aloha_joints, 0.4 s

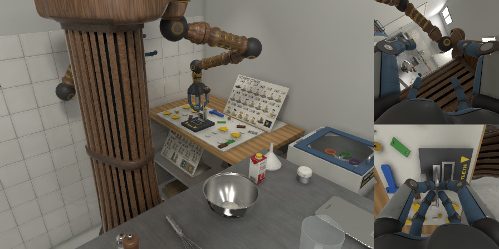R joints 40 75 -120 115 64 -75 -32, 502 -131 976, -3 -7 -100, -42 91 -5, 19, tips 0 -20 179, 20 1 178, 0 19 179, -17 -1 178. L joints -48 -36 51 141 136 -82 130, 258 93 1388, -25 -92 30, 38 19 90, 138, tips 0 79 179, 78 0 179, 0 -79 179, -78 0 179. Torso joints 573. Base. Camera -1034 -995 1714, 76 48 -44, 52 -85 -2
[-0.845, -0.636, 0.884, 2.464, 2.369, -1.432, 2.271, 0.71, 0.000, 0.079, 0.179, 0.078, 0.000, 0.179, 0.000, -0.079, 0.179, -0.078, 0.000, 0.179, 0.702, 1.308, -2.098, 2.005, 1.109, -1.301, -0.550, 0.10, 0.000, -0.020, 0.179, 0.020, 0.001, 0.178, 0.000, 0.019, 0.179, -0.017, -0.001, 0.178, 0.573, 0.000, 0.000, 0.000]

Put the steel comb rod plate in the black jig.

[-0.845, -0.636, 0.884, 2.464, 2.369, -1.432, 2.271, 0.71, 0.000, 0.079, 0.179, 0.079, 0.000, 0.179, 0.000, -0.079, 0.179, -0.079, 0.000, 0.179, 0.715, 1.305, -2.106, 2.010, 1.092, -1.284, -0.561, 0.12, 0.000, -0.022, 0.179, 0.021, 0.001, 0.178, 0.000, 0.021, 0.179, -0.021, 0.000, 0.179, 0.573, 0.000, 0.000, 0.000]
